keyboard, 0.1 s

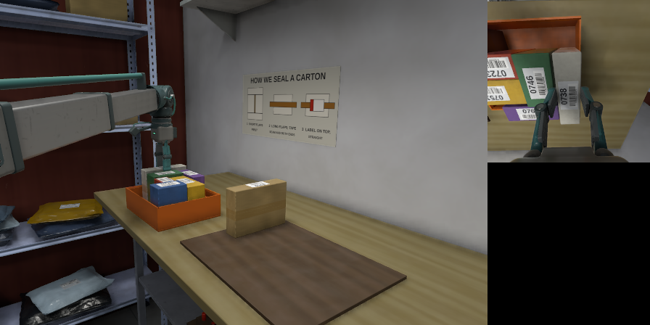R -270 220 1068, 0 100 1, -62 -1 79, 42. Base. Camera 1203, 0 19 98, 100 -1 0

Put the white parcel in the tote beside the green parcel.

> f1 w1 z10
